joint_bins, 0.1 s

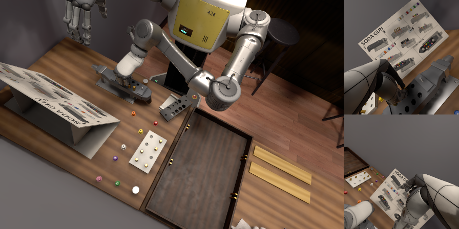R joints 90 81 -42 109 -91 98 -130, 514 -258 374, 0 0 -100, 100 0 0, 104, tips 9 -10 133, 25 112 135, 7 113 135, -11 113 131. L joints 85 13 -75 117 45 -98 98, 491 -193 115, 3 -1 -100, -95 31 -4, 0, tips 17 -39 133, 18 -60 136, 7 -48 68, -11 -47 60. Torso joints 655. Base. Camera 882 40 766, -46 1 -89, -34 92 19

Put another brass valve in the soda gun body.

128 128 128 128 128 128 128 255 128 128 128 128 128 128 128 128 128 128 128 128 127 128 127 128 127 129 128 1 128 128 128 128 128 128 128 128 128 128 128 128 128 128 128 128
